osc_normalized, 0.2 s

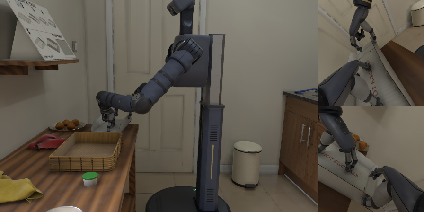R 404 -151 48, 17 -2 -99, 97 -18 17, 63, tips 18 12 125, 24 89 125, 6 90 125, -10 40 66, -21 39 60. L 469 -10 14, 1 -3 -100, 8 100 -3, 96, tips 15 13 123, 24 -105 124, 6 -106 125, -10 -40 67, -21 -39 60. Base. Camera 279 1444 430, -6 -98 -20, -100 6 1

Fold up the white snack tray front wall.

[-0.088, -0.093, -0.041, 0.009, 0.061, 0.004, -0.33, -0.001, -0.014, -0.001, 0.000, 0.000, 0.000, 0.000, 0.000, 0.000, 0.000, 0.000, 0.000, 0.000, 0.000, 0.000, 0.000, 0.000, 0.000, 0.000, 0.000, 0.000, -0.86, 0.001, -0.006, 0.001, 0.000, 0.000, 0.000, 0.000, 0.000, 0.000, 0.000, 0.000, 0.000, 0.000, 0.000, 0.000, 0.000, 0.000, 0.000]
